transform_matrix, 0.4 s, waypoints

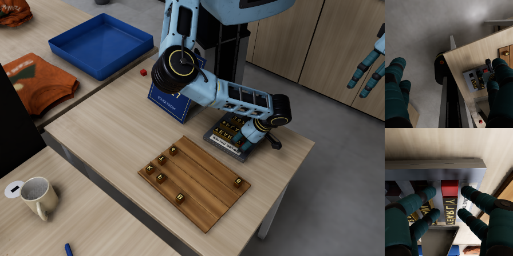R 314 -177 45, -39 -16 -91, 38 -92 0, 32, tips 18 -24 131, 19 24 130, -19 21 130, -19 -21 131. L 510 38 361, 0 0 -100, 0 -100 0, 112, tips 19 66 131, 19 -66 131, -19 -66 131, -19 66 131. Base. Camera 811 -626 836, -59 32 -75, 47 88 0
right matrix: 0.839 0.381 -0.387 0.314 0.348 -0.924 -0.155 -0.177 -0.417 -0.005 -0.909 0.045; gripper: 0.032; thumb: 0.018 -0.024 0.131; index: 0.019 0.024 0.130; middle: -0.019 0.021 0.130; ring: -0.019 -0.021 0.131
left matrix: 1.000 0.000 -0.002 0.510 0.000 -1.000 0.001 0.038 -0.002 -0.001 -1.000 0.361; gripper: 0.112; thumb: 0.019 0.066 0.131; index: 0.019 -0.066 0.131; middle: -0.019 -0.066 0.131; ring: -0.019 0.066 0.131
base: 0.000 0.000 0.000

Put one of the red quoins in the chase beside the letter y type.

right matrix: 0.839 0.381 -0.389 0.314 0.347 -0.925 -0.156 -0.178 -0.419 -0.005 -0.908 0.050; gripper: 0.001; thumb: 0.018 -0.011 0.127; index: 0.019 0.006 0.124; middle: -0.019 0.003 0.124; ring: -0.019 -0.003 0.124
left matrix: 1.000 0.000 -0.002 0.511 0.000 -1.000 0.002 0.038 -0.002 -0.002 -1.000 0.360
